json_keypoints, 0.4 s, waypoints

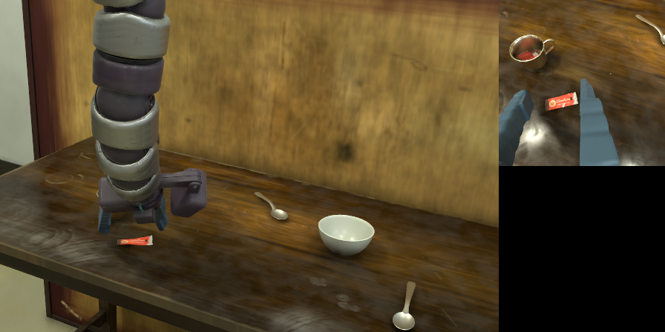R 529 193 48, 30 66 -69, 95 -30 12, 90. Camera 306 -834 592, 34 86 -37, 94 -34 6
{"arm": {"points": [493.4, 113.8, 131.3, 476.9, 209.3, 41.7, 581.1, 175.9, 54.5]}}

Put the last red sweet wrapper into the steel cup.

{"arm": {"points": [491.6, 116.0, 128.9, 493.1, 205.6, 41.4, 561.2, 183.7, 49.8]}}
